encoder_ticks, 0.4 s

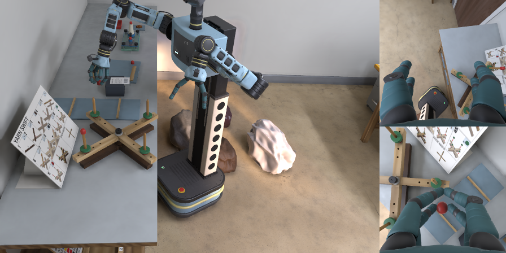R joints 114 35 -113 99 -89 61 -44, 562 -98 259, 39 13 -91, 32 -95 1, 0, tips 19 -4 130, 19 9 130, -19 16 131, -19 -19 131. L joints 136 91 -94 114 -97 110 -23, 402 472 435, 42 24 -88, 73 -66 16, 112, tips 19 66 131, 19 -66 131, -19 -66 131, -19 66 131. Torso joints 752. Base. Camera 1077 1394 1196, -47 -63 -61, -83 55 7
3346,2442,767,3173,1032,2747,1544,0,19,-4,130,19,9,130,-19,16,131,-19,-19,131,3592,3078,976,3343,941,3299,1783,112,19,66,131,19,-66,131,-19,-66,131,-19,66,131,752,0,0,2048

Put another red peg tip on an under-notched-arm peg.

3321,2406,765,3140,1016,2725,1553,0,19,-2,129,19,5,129,-19,11,129,-19,-13,129,3593,3079,976,3343,942,3299,1782,112,19,66,131,19,-66,131,-19,-66,131,-19,66,131,752,0,0,2048
